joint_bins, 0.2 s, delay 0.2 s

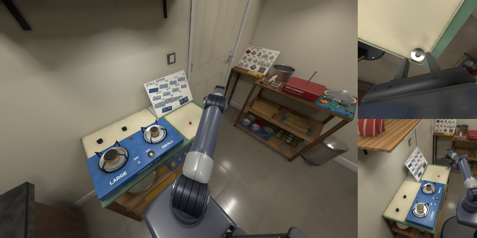R joints 62 73 30 0 76 -105, 375 -582 57, 0 0 -100, 68 -73 0, 47. Torso joints 521. Base. Camera 3 99 729, 54 -46 -71, -64 -76 0

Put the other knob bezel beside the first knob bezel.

128 133 128 128 123 128 108 128 128 128 128
